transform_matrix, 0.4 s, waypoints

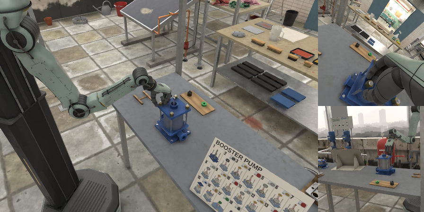R 528 330 211, 0 0 -100, 62 78 0, 30, tips 19 32 149, 31 81 150, 8 81 150, -13 48 79. Base. Camera 850 -625 1049, -25 72 -65, 95 33 0
matrix: -0.782 0.624 0.000 0.528 0.624 0.782 0.000 0.330 0.000 0.000 -1.000 0.211; gripper: 0.030; thumb: 0.019 0.032 0.149; index: 0.031 0.081 0.150; middle: 0.008 0.081 0.150; ring: -0.013 0.048 0.079
base: 0.000 0.000 0.000

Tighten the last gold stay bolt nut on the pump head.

matrix: -0.986 0.169 -0.006 0.530 0.169 0.986 0.002 0.329 0.006 0.001 -1.000 0.212; gripper: 0.023; thumb: 0.020 0.038 0.149; index: 0.031 0.077 0.150; middle: 0.008 0.076 0.150
